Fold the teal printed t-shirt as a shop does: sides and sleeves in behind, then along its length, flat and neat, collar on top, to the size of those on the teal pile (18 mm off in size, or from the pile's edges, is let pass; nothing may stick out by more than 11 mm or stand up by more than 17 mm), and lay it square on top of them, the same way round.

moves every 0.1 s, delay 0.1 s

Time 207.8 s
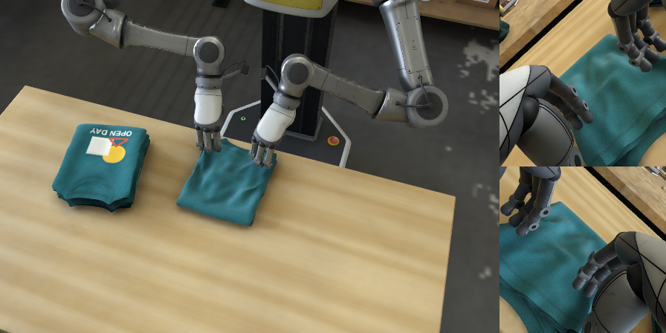C554 R474766460501600495489495401080t507475627i525571635m507571635r488569631e395709523 L507766449496600496549505587080t507525627i525429635m507429635r489431631e606743473

R484505479494502502500 L497506475494498503500
R487505482495501501500 L497505478495499502500
R490505485495501501500 L497505482496499501500
R491504488496501501500 L498504486496499501500
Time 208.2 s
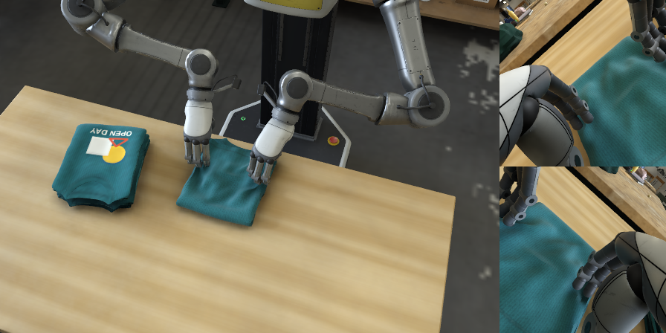C554 R468769451499599487487487402080t507475627i525571635m507571635r488569631e394710524 L505769438494599489547512587080t507525627i525429635m507429635r489431631e607743473

R493503491 L498503490
R495501494498500501500 L499502493498500501500
L500500497
R500500500 L501500499
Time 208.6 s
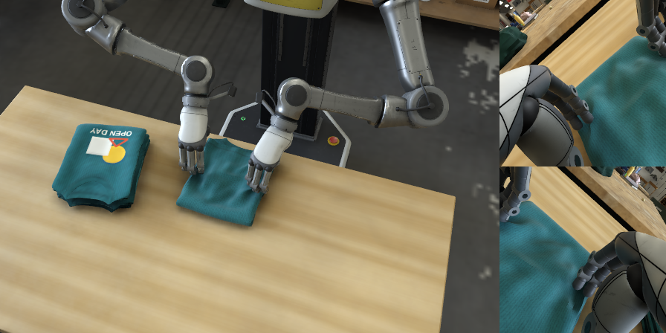C554 R466770448498599485487485402080t507475627i525571635m507571635r488569631e394711525 L505770435493599487547515587080t507525627i525429635m507429635r489431631e607743473

hold
hold
Lt500499501i500499500
Lt501491504i501488502m500495502r500499501
Lt507452511i503458497m500476505r500486503
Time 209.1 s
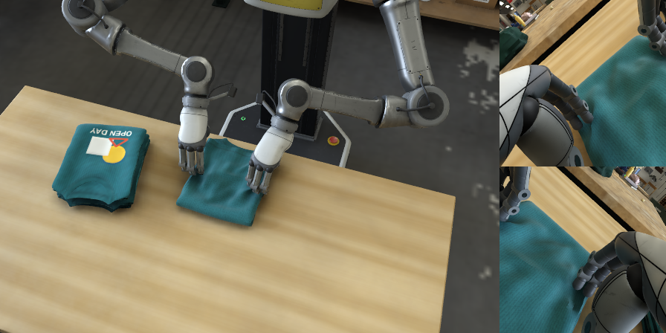C554 R466770448498599485487485402080t507475627i525571635m507571635r488569631e394711525 L505770434493599486547515587077t508520629i525426636m507427636r489431631e607743473

Lt514416501i503435483m499442499r497454500
Lt520393474i502436470m498420477r495436489
Lt517418463i500465478m498437471r493436474
Li500486488r496463478
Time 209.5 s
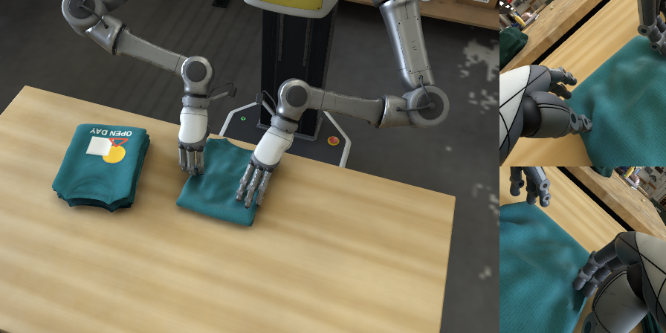C554 R466770448498599485487485402080t507475627i525571635m507571635r488569631e394711525 L505770434493599486547515587046t527411616i528352612m505344620r483363622e607743473

Li500493493m500490490
Lr499493493
Rt500501501 Lr499495495
Rt501511505i501513502m500506502r500501500
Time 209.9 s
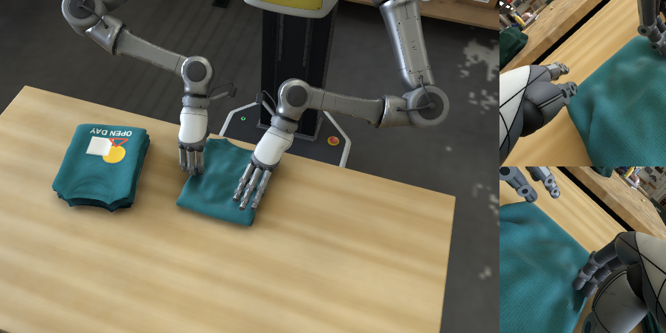C554 R466770448498599485487485402079t507476627i525571635m507571635r488569631e394711525 L505770434493599486547515587039t530396601i529345605m505335610r481344606e607743473

Rt507551511i502539498m500531505r500513503
Rt514588501i503568481m499565496r497546500 Lr500500499
Rt520608472i502563472m498575479r494571484 Lr500499499
Ri501539474m498558470r494564474 Lr500500499
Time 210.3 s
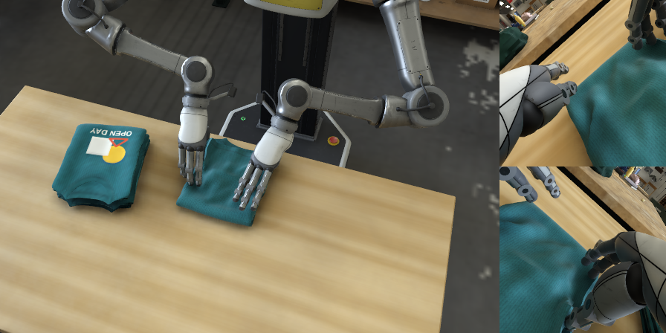C554 R466770448498599485487484402058t521563631i528638620m506636633r485617631e394711525 L505770434493599486547515587039t530395601i529345605m505335610r481343605e607743473

Rr496537476 Lr500501500
Rt503511489i500506493
Rt502507493i500503497m500503497r499506494
hold
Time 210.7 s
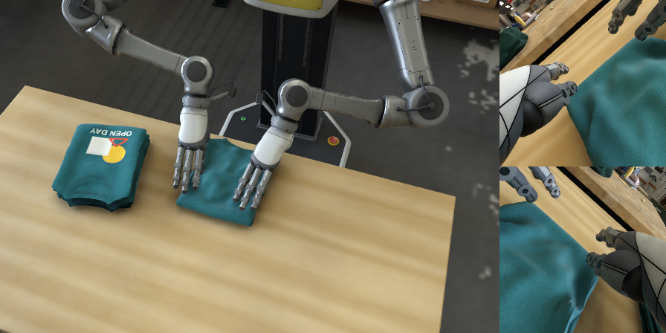C554 R466770448498599485487484402042t530602604i529654605m505665611r481655607e394711525 L505770434493599486547515587039t530395601i529345605m505335610r481344605e607743473

hold
hold
R502510499e504505498 L498509501500499500500
R503520498500501500500e506511498 L496520500
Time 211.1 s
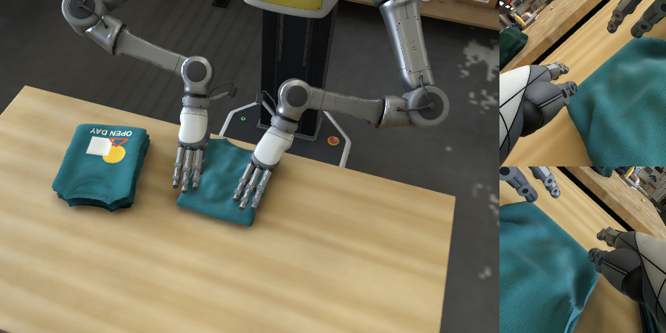C554 R466771447498599485487485402040t530604601i529655604m505666610r481657605e395712525 L504771434493599486547515587039t530395601i529345605m505334610r481344605e606744474

R502524498e506515500 L497524500
R501522500e505514502 L499521500
R501518501499500500500e503512503 L500518501
R501514501 L500514501499500501500
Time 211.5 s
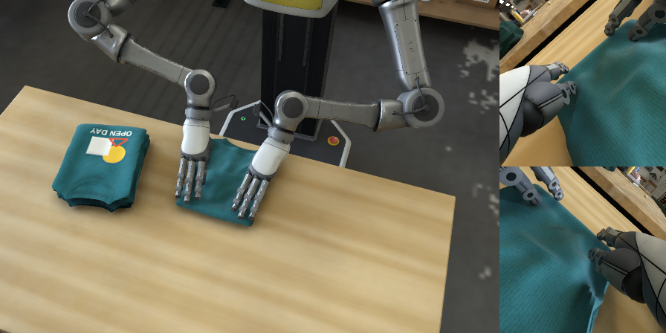C554 R467781447498599485486484402040t530604601i529655605m505666610r481657605e397718525 L503781434493599486546515587039t530395601i529345605m505334610r481344605e606747477

R501507501 L501508501
R500500501 L501501501
R500492501m500499501 L501491501
R500484501 L500483501
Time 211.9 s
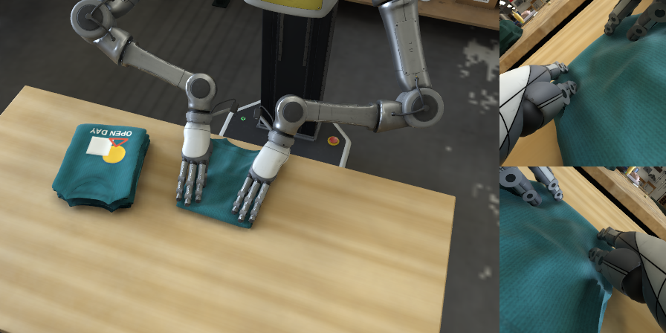C554 R467782447498599484486484402040t530605601i529655604m505666610r481657605e397719526 L504782434492599486546516587039t530395601i529345605m505334610r481344605e606748478

R500480501 L500480501
R500482500500499500500 L500482501e499490491
R501487499500495500500 L498487500500505500500
R502492498500490500500 L497492499500510500500
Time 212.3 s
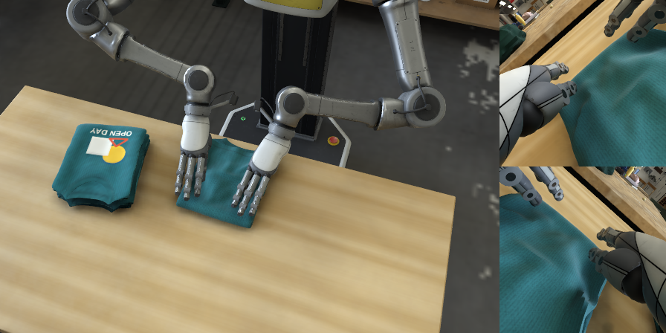C554 R467775446498599484489484402039t530605601i529655604m505665610r481657605e395714525 L503775434492599486549516586039t530395601i529345605m505334610r481344605e606745474

R502496497500488500500e493486501 L497496499500512500500
R501498497500488500500 L497498499500513500500
R501501498500488500500 L497501499500513500500
R501504498500488499500 L497504499500511500500
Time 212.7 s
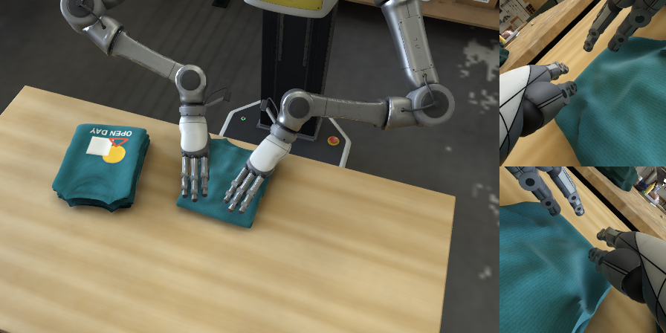C554 R468775445501599484507484402039t530605601i529655604m505665610r481657605e393710526 L501774433490599488564516575039t530395601i528345605m505334610r481344605e610740472

R500511499500493499500 L498511499500507501500
R500517500 L499517500
R501518501 L500518501
R500515501 L501515501
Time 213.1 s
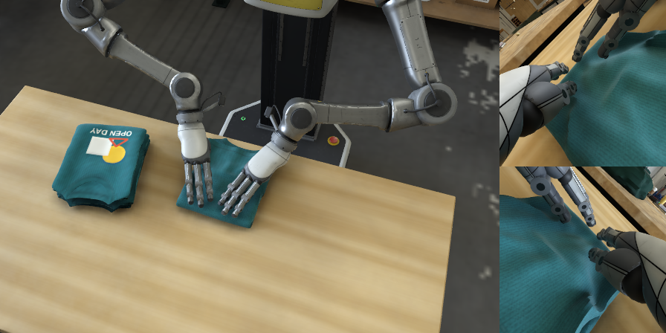C554 R468781444502599485513484402039t530605601i529655604m505665610r481657605e393713527 L501781433489599488569516571039t530395601i528345605m505334610r481344605e611742474

R500508501 L501508501
R501501501 L500500501
R501491501 L500491501
R500484501e497486496 L500483501
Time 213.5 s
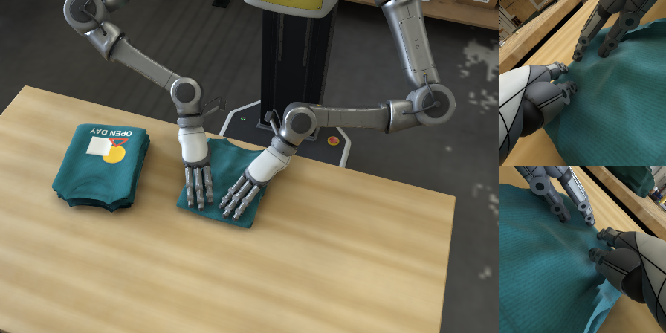C554 R468782444502599484513484402039t530605601i529655604m505666610r481657605e393714528 L501782433489599488568516571039t530395601i528345605m505334610r481344605e611742474

R500481501 L501481501
R501482502 L502482502
R503487512500502500500 L506487509501498499500e503494497
R506491522500503500500 L510492517500496499500e506500503
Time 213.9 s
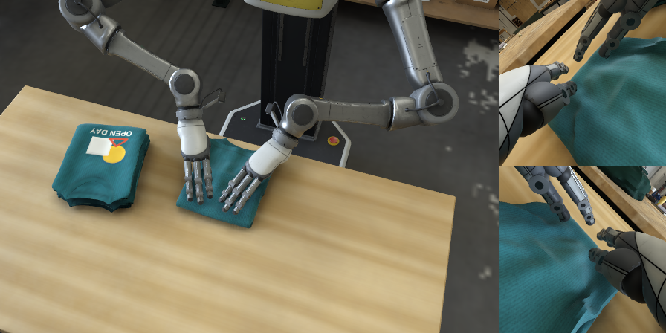C554 R468775446502599484512484402039t530605601i529655604m505666610r481657605e392709527 L502775434489599489568516572039t530395601i528345605m505334610r481344605e612739472

R508496527500504500500 L513496522500495500500e508505508
R509499528500505500500 L514499522500495500500
R508502528500505501500 L513502521500496500500
R508505526501504501500 L512505519500496500500
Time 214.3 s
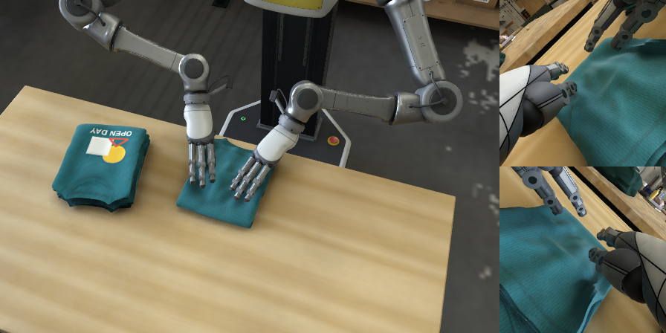C554 R471774458501599483505483402039t530605601i529655604m505666610r481657605e391714531 L507774443489599487562517576039t530395601i528345605m505334610r481344605e616743477

R505512516e503511502 L508512512
R502518506e503509501 L503517505
R500518500500500500500 L500518501501500499500
R500514500 L500514501
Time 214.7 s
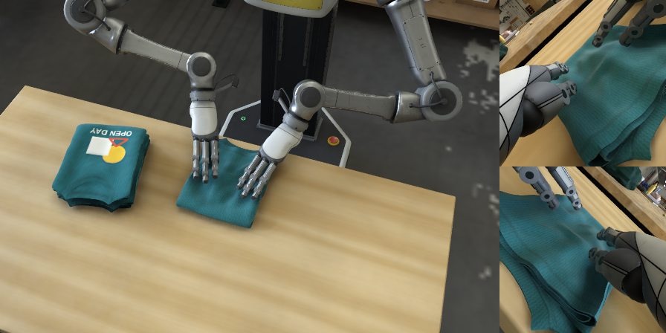C554 R472781462501599484503484401039t530605601i529655604m505666610r481657605e392719532 L509781446490599488561516578039t530395601i528345605m505334610r481344605e617746481

R501508502 L500508501
R501500502 L500500501
R500491501 L500491501
R500484500 L500484501
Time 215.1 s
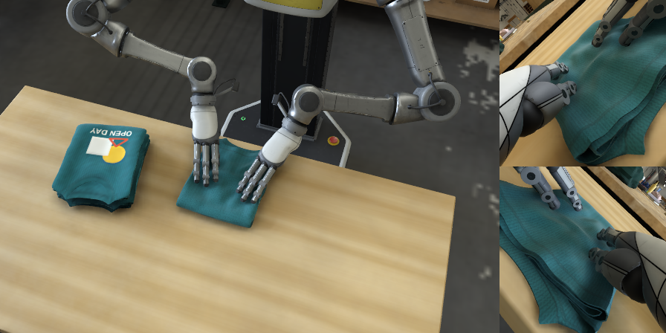C554 R473781462501599484503484401039t530605601i529655604m505666610r481657605e392720533 L509781446490599488561516578039t530395601i528345605m505334610r481344605e617747482

R500482500 L500482501
R500483501 L501484501e499491491
R500489501 L501489501
hold
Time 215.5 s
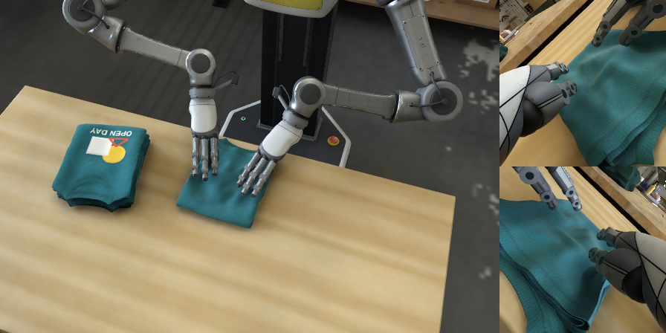C554 R473775462501599484503484401039t530605601i529655604m505666610r481657605e391716532 L509775447490599488561516578039t530395601i528345605m505334610r481344605e617744479

hold
hold
R506500506500503499500e503503497 L501499508500497501500
R511500512500506497500 L503499517501494502500
R515499515500508496500 L504500523501492503500
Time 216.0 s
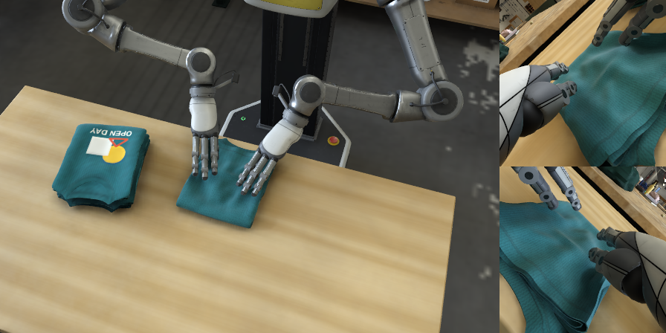C554 R474775463502599484500484401039t530605601i529655604m505666610r481657605e393718531 L510775449489599488558516580039t530395601i528345605m505334610r481344605e617746481

R516499516500508496500 L504500525501491503500
R515500516500508496500 L503500523502492502500
R513501513500507497500 L502501520502494502500
R505506509e505509500 L501506512501496501500
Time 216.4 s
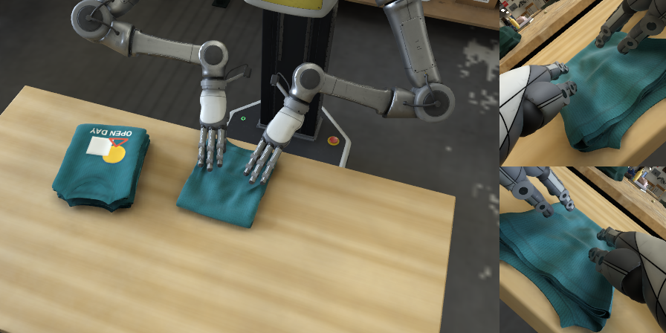C554 R480775470506598483487484402039t530605601i529655604m505666610r481657605e397726531 L511775458486598489547516587039t530395601i528345605m505334610r481344605e615754488

R498511505500501500500e499503504 L501511505
R491512504 L500513501
R489512504 L500512500
R492511503 L500510501e502500501
